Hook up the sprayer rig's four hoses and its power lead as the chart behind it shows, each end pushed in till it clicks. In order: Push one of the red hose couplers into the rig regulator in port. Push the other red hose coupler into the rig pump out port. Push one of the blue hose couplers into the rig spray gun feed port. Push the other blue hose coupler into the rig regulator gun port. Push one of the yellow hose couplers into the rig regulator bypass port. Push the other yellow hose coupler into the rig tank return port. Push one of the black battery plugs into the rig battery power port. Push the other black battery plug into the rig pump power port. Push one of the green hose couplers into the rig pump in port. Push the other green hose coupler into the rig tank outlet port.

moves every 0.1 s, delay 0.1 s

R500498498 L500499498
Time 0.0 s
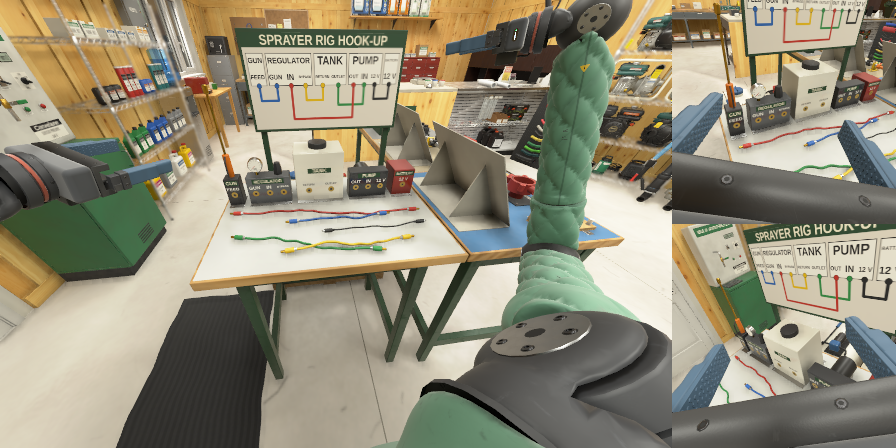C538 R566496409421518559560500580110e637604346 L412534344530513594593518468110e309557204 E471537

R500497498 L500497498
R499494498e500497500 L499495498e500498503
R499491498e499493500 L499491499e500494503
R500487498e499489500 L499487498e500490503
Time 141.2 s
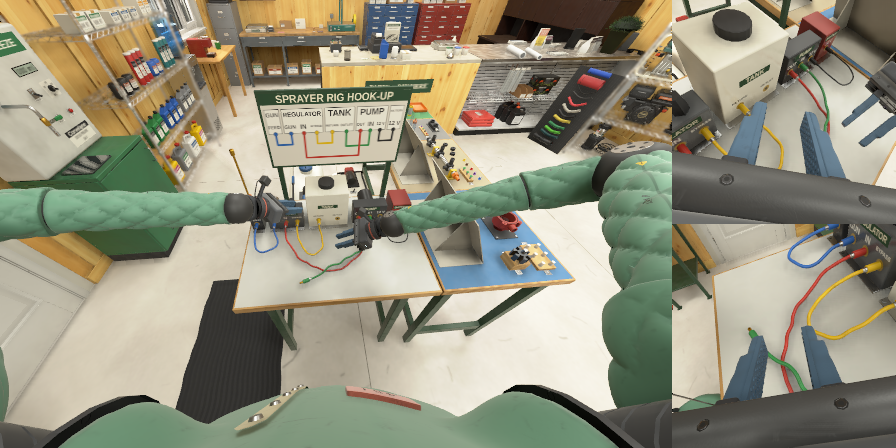C549 R498664370415553503503499600034e642561336 L465634387564552557567500426033e326561299 E499548

R468518478500481497500e448499533
R469519479500482497500e447503530
R470523480500482498500e448509526
R471530480501483498500
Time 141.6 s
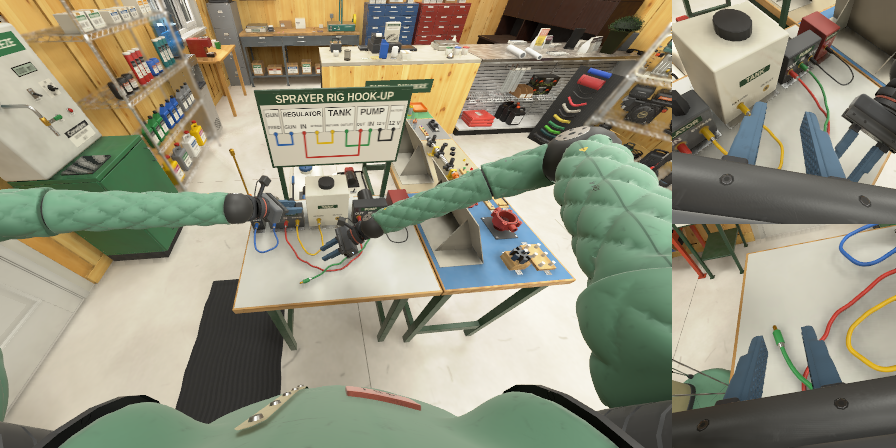C549 R485672361420556481477500597034e623560348 L465634387564552557567500426033e326560299 E499548

R476533483501486499500
R483533487501491499500
R491528493500496500500
R495522495500498500500
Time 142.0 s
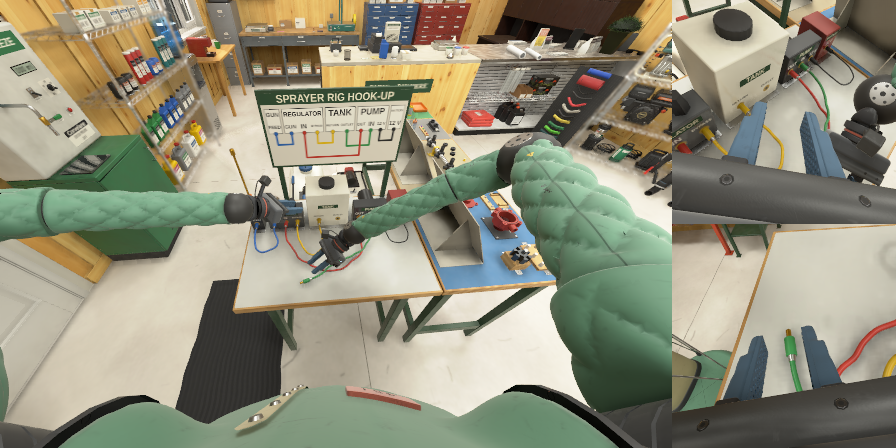C549 R474687354427558465457500590034e605570354 L466634387564552557567500426033e327560299 E499548

R498513497
hold
hold
hold
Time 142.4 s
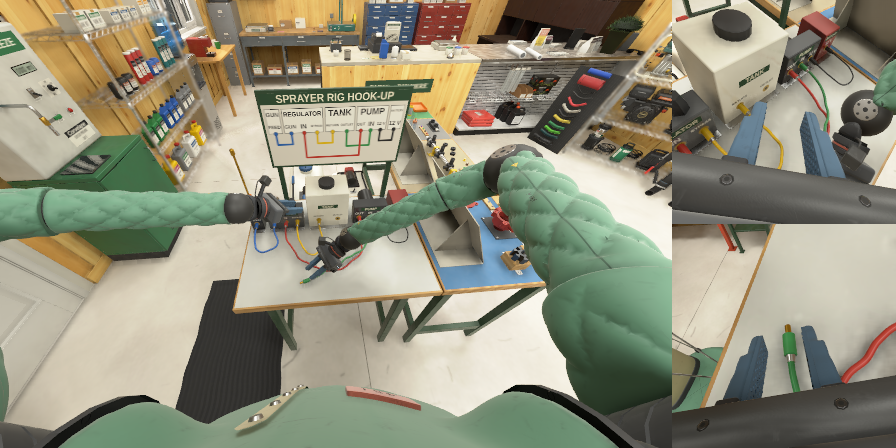C549 R473692353427558464456500590034e603573354 L465634387564552557567500426033e326560299 E499548

hold
hold
R503498499 L504499499
R504498499
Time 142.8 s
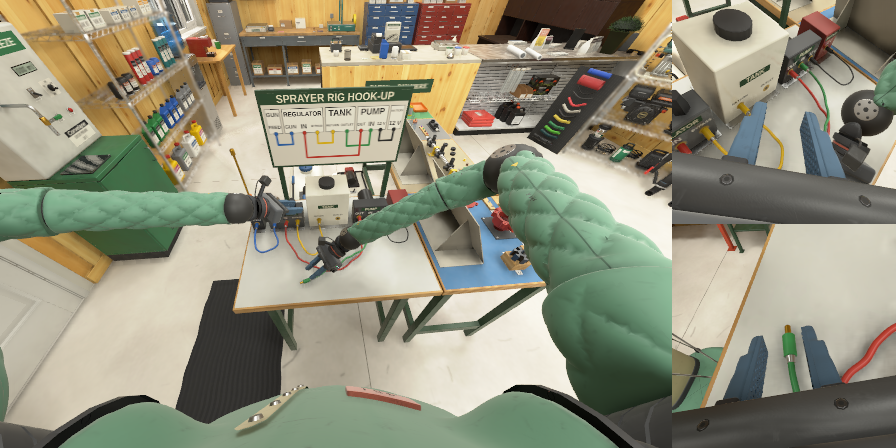C549 R473692353427558464456500590034e604573355 L465634387564552557567500426033e327560299 E499548

hold
hold
hold
R498506498500501500500
R495513497500502500500
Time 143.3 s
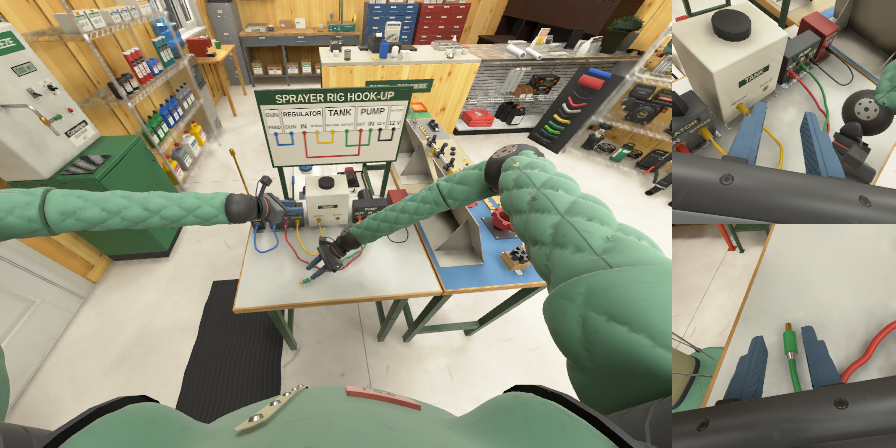C549 R473692353427558464456500590034e604573354 L466634387564552557567500426033e327561299 E499548

R493518495500503500500e489521499
R493518497501504500500e489520499
R495516496500503500500
R496512497500502500500
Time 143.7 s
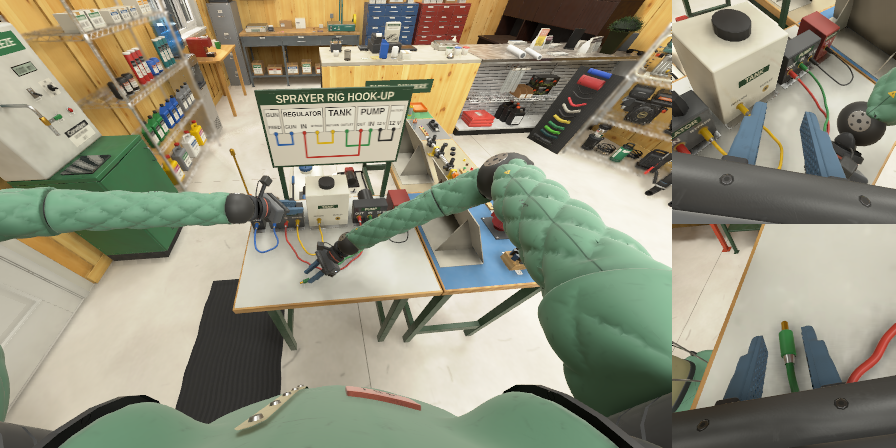C549 R470699352426558467459500591034e602579354 L466634387564552557567500426033e327561299 E499548

R498507498
R500505498
R501502499
hold
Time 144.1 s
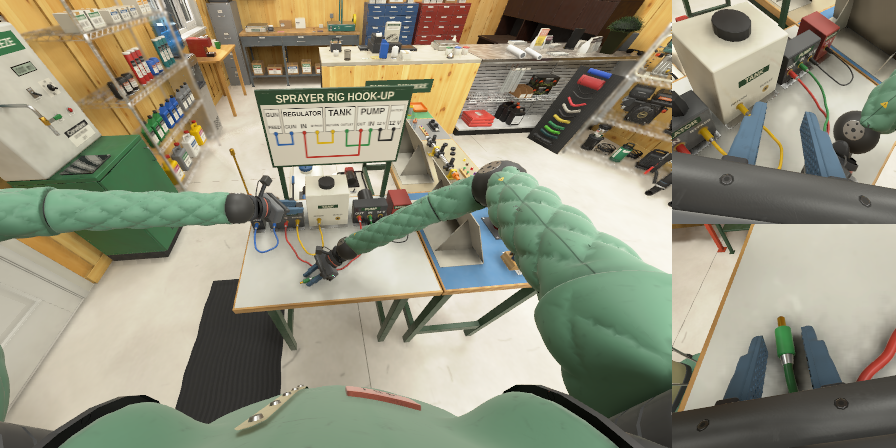C549 R469703352425558468461500592033e601583353 L466634387564552557567500426033e327561299 E499548

hold
R501500499500500500467
hold
hold
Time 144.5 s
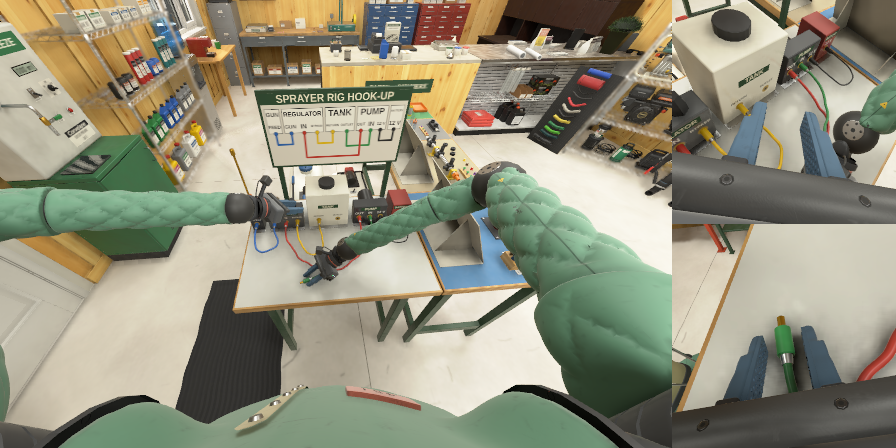C549 R469703352425558468461500592023e601584353 L466634387564552557567500426033e327561300 E499548

hold
hold
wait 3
R501495498
R501486498
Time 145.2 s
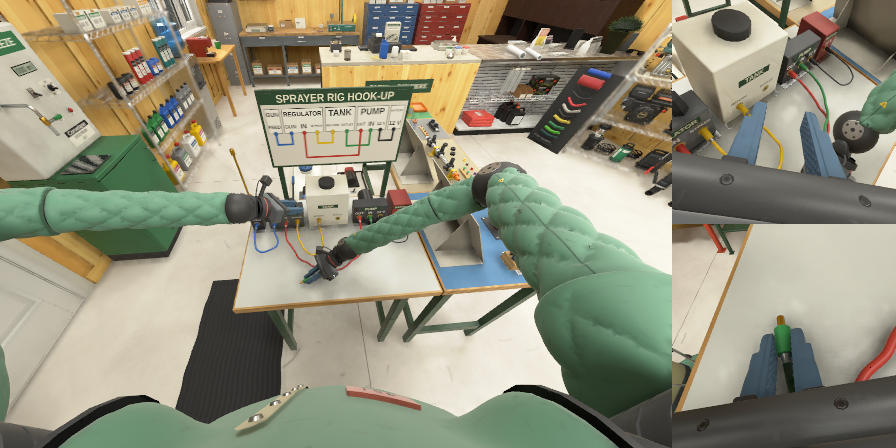C549 R469703352425558468461500592015e601583353 L466634387564552557567500426033e327561299 E499548

R501475500500501500500
R502467502500503500500
R504466506500507500500
R507471512500512500500
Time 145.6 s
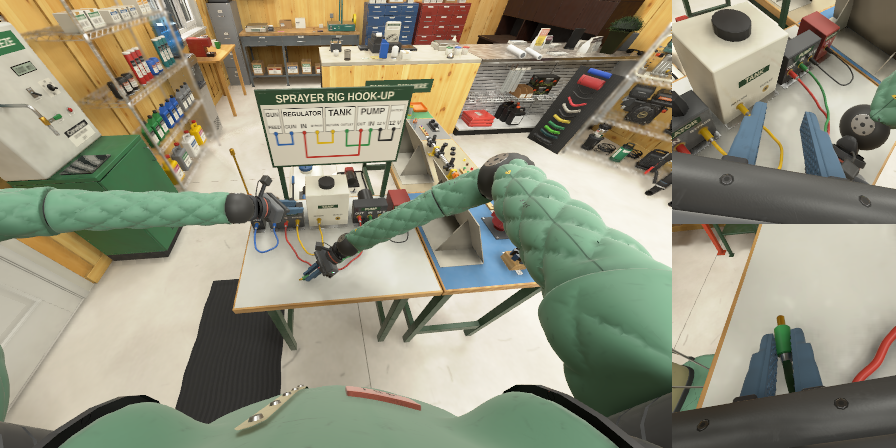C549 R469695352425558470463500593015e603577354 L466634387564552557567500426033e327561299 E499548

R509482516500516501500
R511491519500519501500
R511497520500520500500
R511499520500520500500
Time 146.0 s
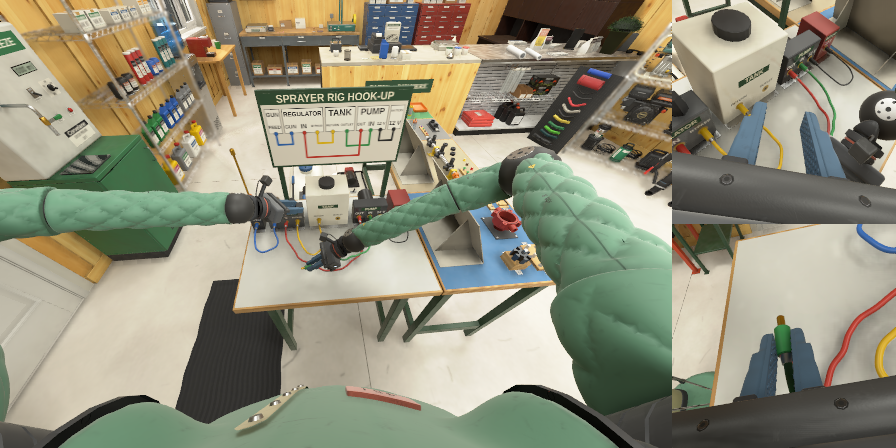C549 R472687359420558486484500599015e613574351 L466634387564552557567500426033e327561300 E499548

R511498521501520500500
R512499519501520500500
R512498519501520500500
R513499519500520501500e516524484
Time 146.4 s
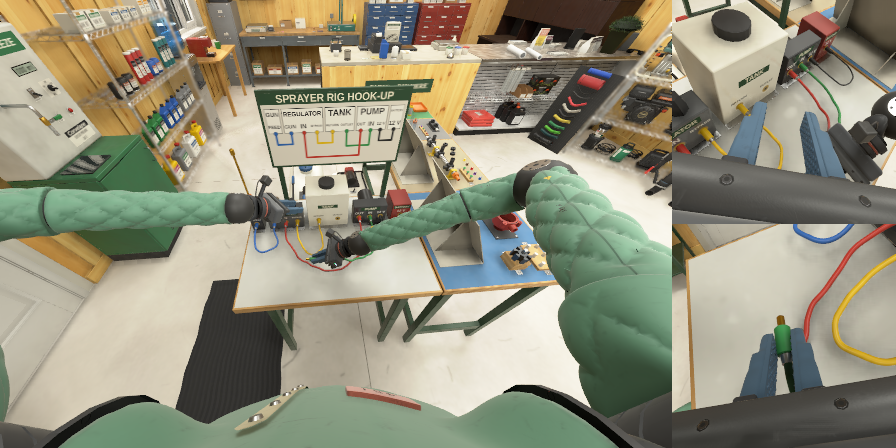C549 R476687368419558509512500599015e621579346 L466634387564552557567500426033e327561299 E499548

R512498520500519501500e514525484
R513498520500520500500e512526484
R513498519501520500500e508524486
R514498519501520500500e505523488
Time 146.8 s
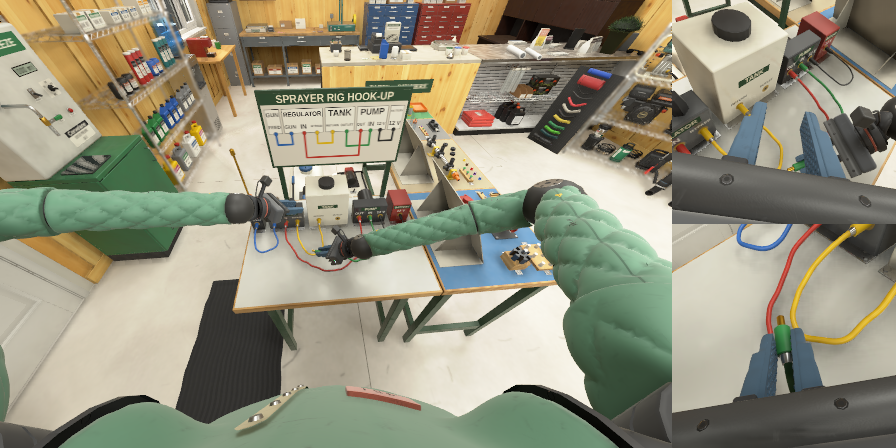C549 R482687378426558534542500591015e629590338 L466634387564552557567500426033e326561300 E499548

R513498520501520500500
R513498519500520500500
R514498518500520500500
R514498518501519500500
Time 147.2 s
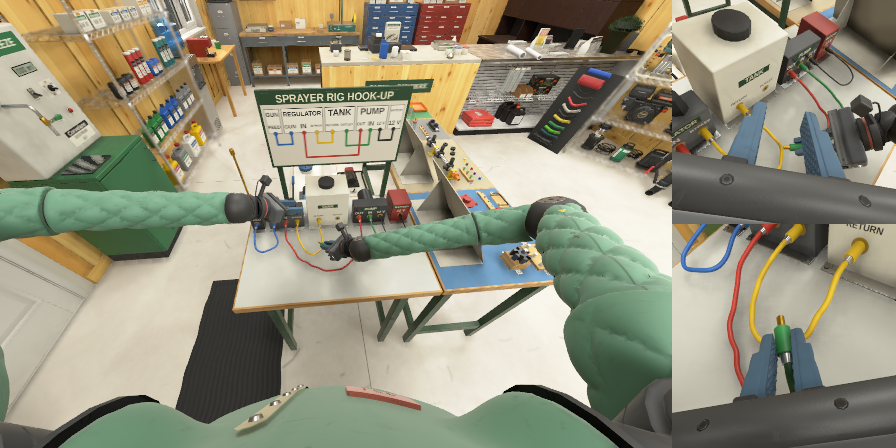C549 R487686386439558554566500575015e631598333 L466634387564552557567500426033e326560300 E499548

R514499518501520500500
R514499518501520500500
R515498518500520500500
R515498517500519500500
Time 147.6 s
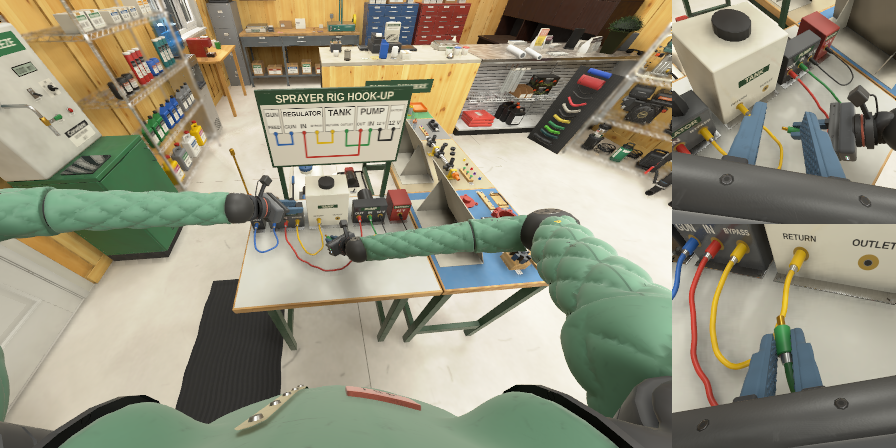C549 R492686393454558567583500556015e630603331 L466634387564552557567500426033e326561300 E499548

R515498517501519500500
R515499517501520500500
R515500519500520500500
R513503522500518500500
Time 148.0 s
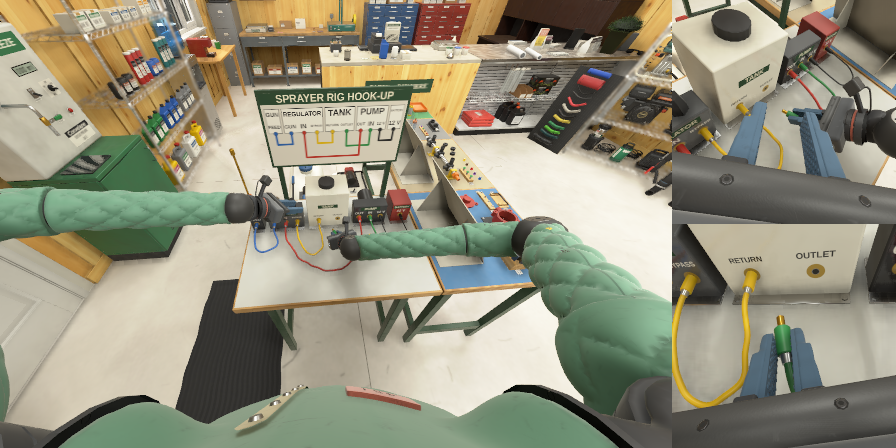C549 R498686401474558577595500531014e627609330 L466634387564552557567500426033e327561300 E499548

R509507526501514500500
R506511528501509500500
R502512525500505500500
R501510518
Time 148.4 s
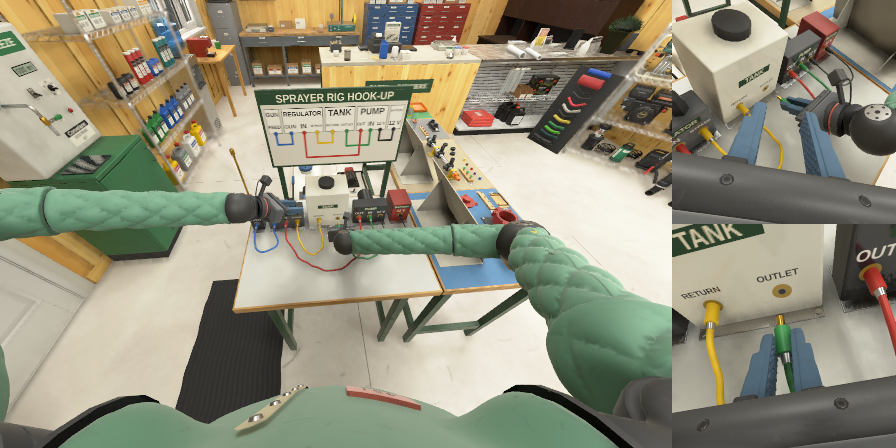C549 R502690412491558581599500511014e620613332 L466634387564552557567500426033e327561300 E499548

R500506511
hold
hold
hold
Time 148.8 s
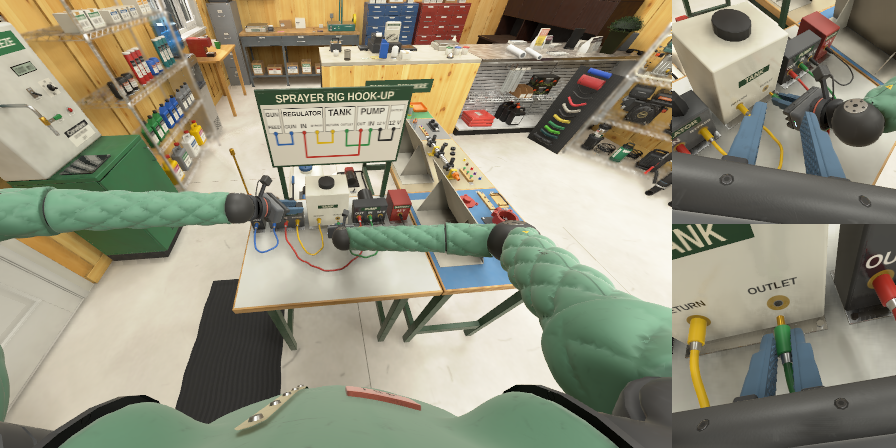C549 R502693418492558581600500509014e617614332 L466634387564552557567500426033e327561299 E499548

R501499499
R501499501
R501499505501500500500
R500499508
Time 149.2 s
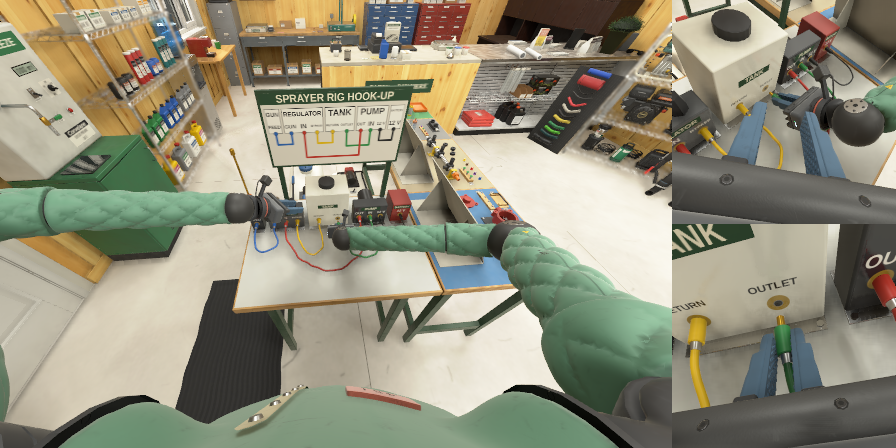C549 R502693418492558581600500510014e617614333 L466634387564552557567500426033e327561300 E499548

R500499508501500500500
R501498507501500500500
R500498506
R500498507e490497506
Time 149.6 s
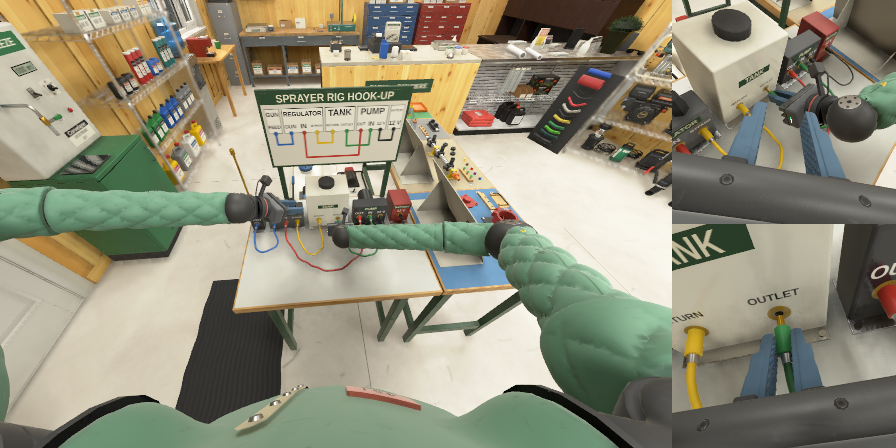C549 R502693421492557582600500509014e616614333 L466634387564552557567500426033e327561299 E499548

R500498507
R500499509
R500499509
R500499509
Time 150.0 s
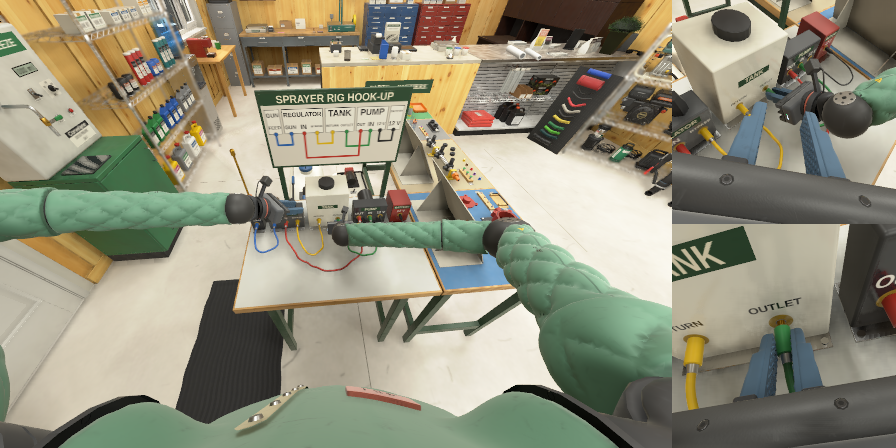C549 R501693424492557582600500510015e614614335 L466634387564552557567500426033e327561300 E499548

R501499509
R501499510
R501499510
hold
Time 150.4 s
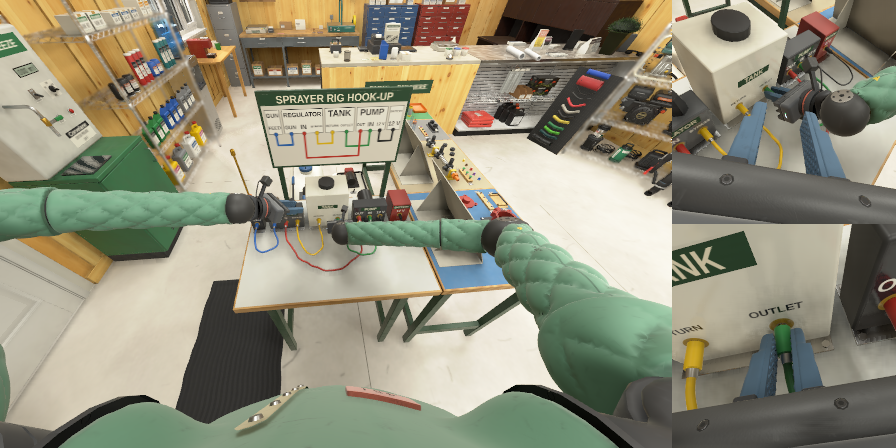C549 R501694426492557582600500510015e613614336 L466634388564552557567500426033e327561301 E499548

hold
R501498505
R501498501
R502498499
R502498498
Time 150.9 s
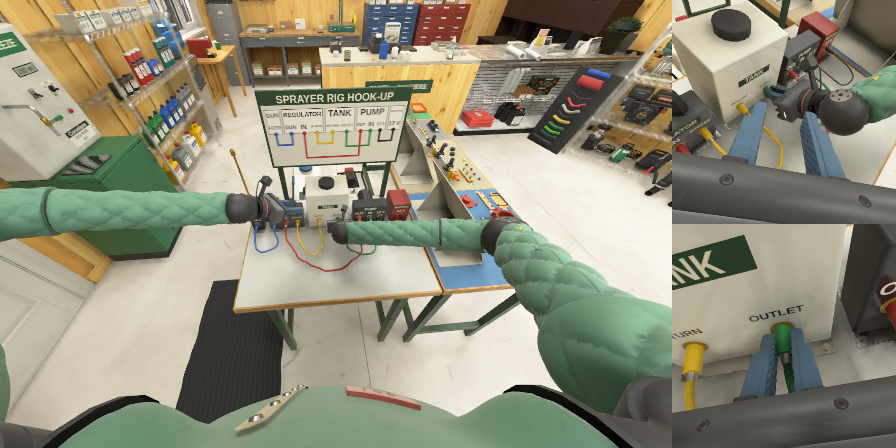C549 R501693426492557582600500509015e613613336 L466634388564552557567500426033e327561300 E499548

R501498497
L502498497
hold
hold
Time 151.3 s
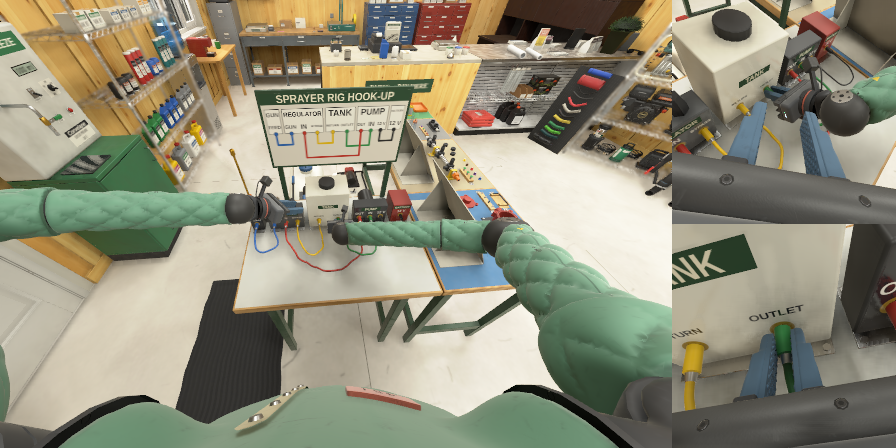C549 R501693425492557582600500509015e614614334 L466634387564552557567500426033e327561299 E499548

hold
R501498498500500500519
hold
R501498499
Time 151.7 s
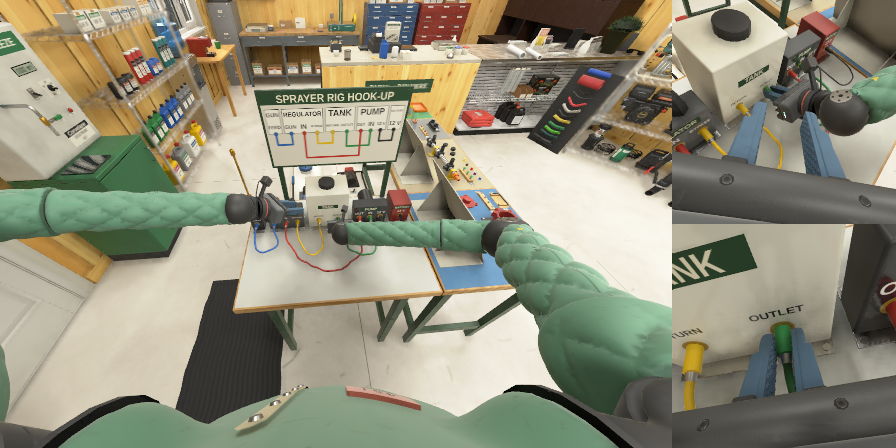C549 R501693425492557582600500510027e614614335 L466634387564552557567500426033e327561299 E499548

R501497500
R501492496
R502484490
R503475485
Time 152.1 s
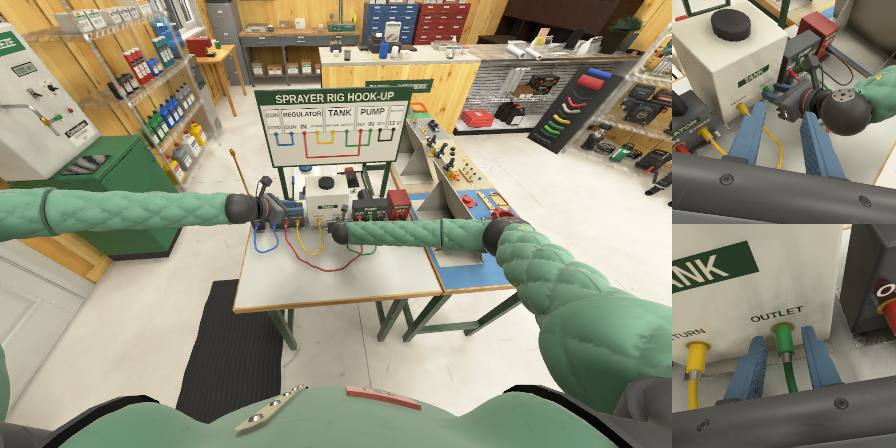C549 R501692424492557582600500510034e614613335 L466634387564552557567500426033e327561299 E499548

R503469481
R503464477
R503460473
R503457471e513483502
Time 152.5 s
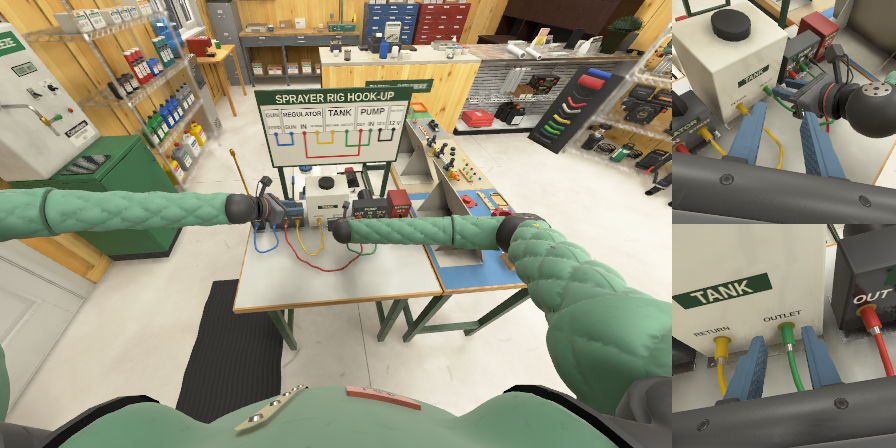C549 R502678416492557582600500510034e620609334 L466634387564552557567500426033e327561299 E499548

R503458472
R503462473
R503468477
R502474481499500500500
